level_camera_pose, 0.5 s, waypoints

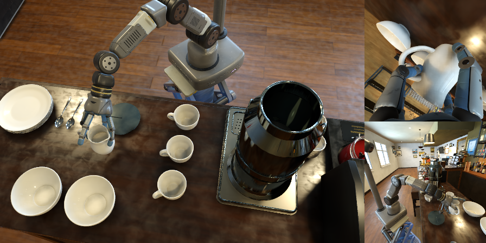R -305 812 412, -24 62 -75, 95 1 -30, 55, tips 0 -14 124, 69 0 123, 0 55 127, -72 0 123. Camera 938, -4 87 49, 100 4 0
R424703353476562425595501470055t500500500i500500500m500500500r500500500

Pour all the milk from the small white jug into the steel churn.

R424692353476562425595501470041t500517490m500478500
